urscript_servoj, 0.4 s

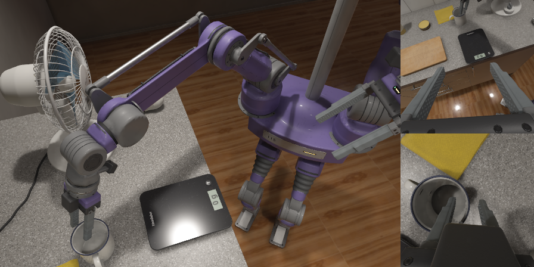R joints 17 39 87 4 61 -5, 670 -379 63, 36 -8 -93, -22 -98 0, 40. L joints 8 -22 65 48 65 99, 363 66 337, 42 -61 -68, -85 -53 -5, 80. Torso joints 283. Camera 803 18 797, -56 -29 -78, -46 89 -1
servoj([0.2944, 0.6728, 1.5184, 0.0687, 1.0621, -0.0871]) # right
rq_move(128) # right
servoj([0.1311, -0.3859, 1.1346, 0.8295, 1.1328, 1.7333]) # left
rq_move(0) # left
set_torso([0.283])

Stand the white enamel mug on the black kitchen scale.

servoj([0.2936, 0.6770, 1.5258, 0.0681, 1.0623, -0.0862]) # right
rq_move(255) # right
